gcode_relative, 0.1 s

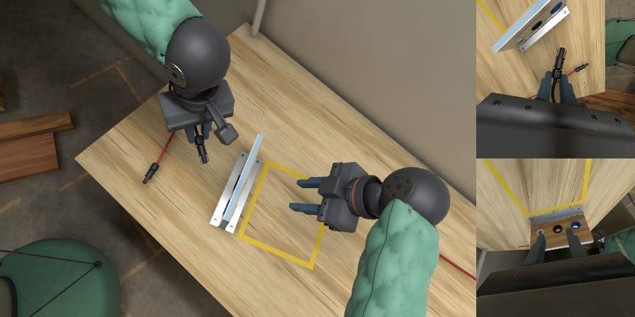R 830 79 151, -43 31 -85, -58 -82 -1, 40. L 656 229 184, 0 -8 -100, -100 -10 1, 17. Camera 605 -6 717, 20 30 -93, 96 -24 13

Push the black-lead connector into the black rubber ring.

T2 G91 G1 X-0.4 Y-0.9 Z-9.4 A-1.6 B-0.1 C3.6 S0.3
